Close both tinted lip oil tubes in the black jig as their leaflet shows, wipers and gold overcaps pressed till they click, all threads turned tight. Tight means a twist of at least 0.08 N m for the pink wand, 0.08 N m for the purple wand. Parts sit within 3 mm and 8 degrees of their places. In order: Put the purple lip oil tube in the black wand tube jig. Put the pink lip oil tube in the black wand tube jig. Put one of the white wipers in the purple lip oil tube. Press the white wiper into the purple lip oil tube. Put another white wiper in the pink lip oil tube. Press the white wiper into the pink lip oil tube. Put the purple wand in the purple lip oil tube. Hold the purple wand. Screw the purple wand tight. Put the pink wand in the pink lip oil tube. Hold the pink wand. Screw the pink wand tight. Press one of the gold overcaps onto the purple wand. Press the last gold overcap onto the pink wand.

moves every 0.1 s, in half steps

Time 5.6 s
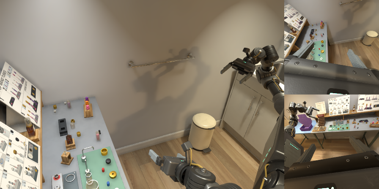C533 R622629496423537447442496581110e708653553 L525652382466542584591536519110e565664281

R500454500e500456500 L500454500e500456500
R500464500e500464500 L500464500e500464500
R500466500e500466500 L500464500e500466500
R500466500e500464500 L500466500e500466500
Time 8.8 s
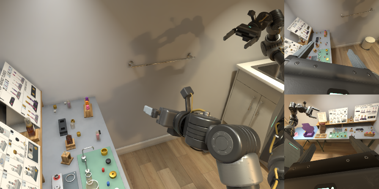C533 R614584501423537447442496581110e700607560 L516606388466542584591536519110e555619287

B555500501
B561500501
B567500500
B570500500
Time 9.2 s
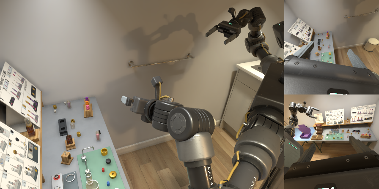C533 R594584516423537447442496581110e679607574 L496606402466542584591536519110e536619301

B572500501
B572500501
B570500501
B567500500
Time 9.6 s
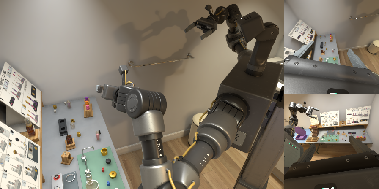C533 R568584534424537447442496581110e655607592 L471607420466542584591536519110e512619318

B564500501
B558500501
B551500501
B543500500
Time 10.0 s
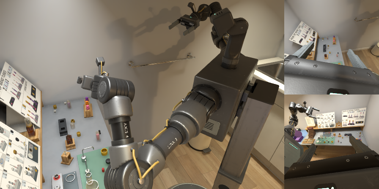C533 R550584546424537447442496581110e635607606 L453607432466542584591536519110e492619332

B533500500
B524500500
B513500500
B506500502
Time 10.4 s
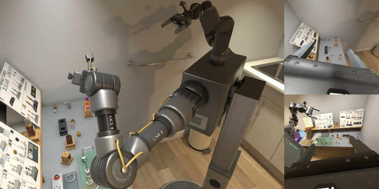C533 R539584554424537447441496581110e626607612 L442607440466542584591536519110e483619339

B503500508
B505500518
B509500530
L494502500 B513501540
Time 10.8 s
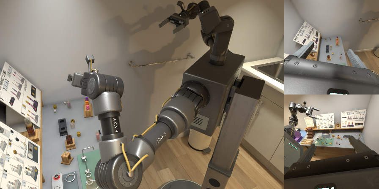C533 R536583552425537444439496579110e617607615 L443606435463542583590536522110e487619335

R492502501 L493502499 B516501550
R493500499 B519501558
L501500496 B521501564
B524502572
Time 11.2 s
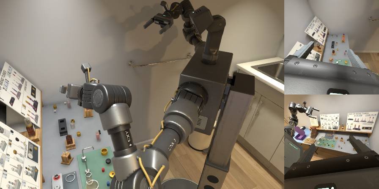C533 R512584545436537432426496567110e584607620 L441606413449542575585536538110e501619323

B525502577
B527502580
R497502497 B527502581
B528502585
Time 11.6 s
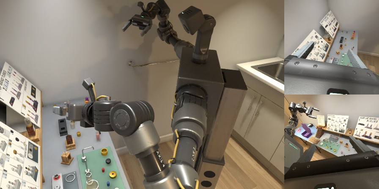C533 R484584529453537420413496549110e537607618 L445607384433542562574536556110e524620310

B527502584
L503500497 B527502582
R501498498 B526502578
B524502573
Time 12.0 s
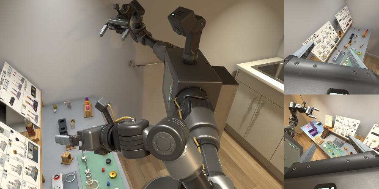C533 R462584508471537412404496529110e491607605 L455607359422542546561536570110e550620303

B522502568
B520501559
R505498504 L503498503 B518501551
B514501543
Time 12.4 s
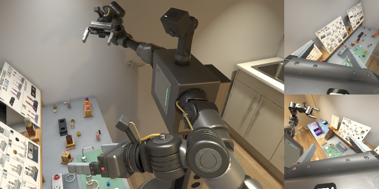C533 R447584487488537408401496511110e458607588 L467607338415542531547536581110e570620301

B511501534
L500498503 B507501523
B504501512
R503500505 L499498504
